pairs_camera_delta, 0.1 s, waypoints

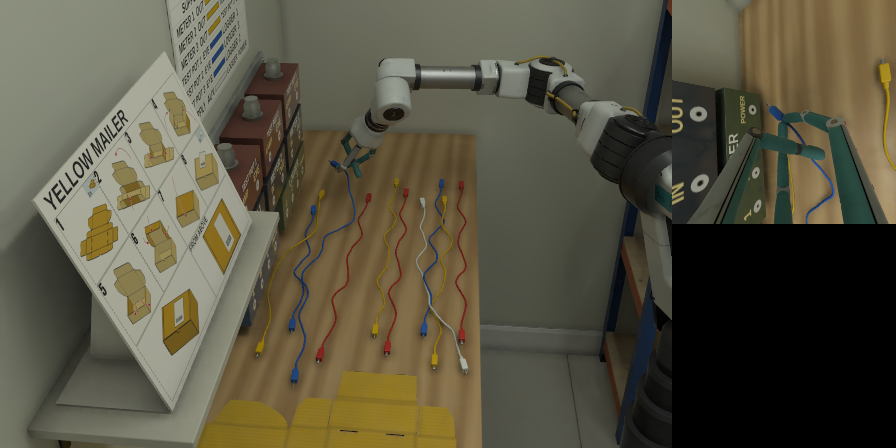R 12 -145 2020, -39 43 81, 54 82 -18, 32, tips 0 53 154, 6 2 198, -7 2 198. Base. Camera 1038, -3 -85 -53

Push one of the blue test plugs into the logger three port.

position x=+0 y=+16 z=-25 rotation rx=-0.6 ry=-16.6 rz=-10.7 grip=+3 thumb thumb_x=+0 thumb_y=+0 thumb_z=+0 index index_x=-15 index_y=-2 index_z=-5 middle middle_x=+16 middle_y=-2 middle_z=-5 | base forward=+0 left=+0 turn_left=+0.0
